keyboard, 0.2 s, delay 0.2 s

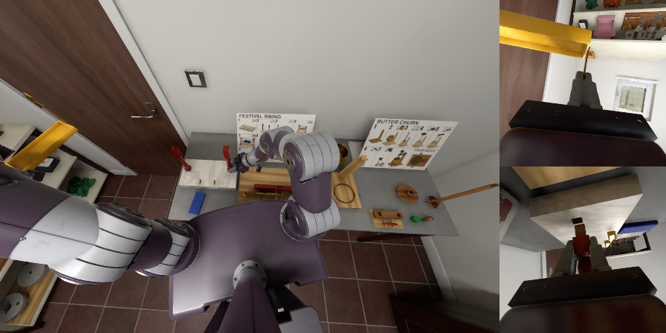R -103 825 416, -70 71 4, -6 0 -100, 27. L -691 385 217, -77 55 33, -39 0 -92, 3. Base. Camera 920, 0 89 46, 100 0 0

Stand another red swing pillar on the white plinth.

R> f7 w1 x26 L> x3
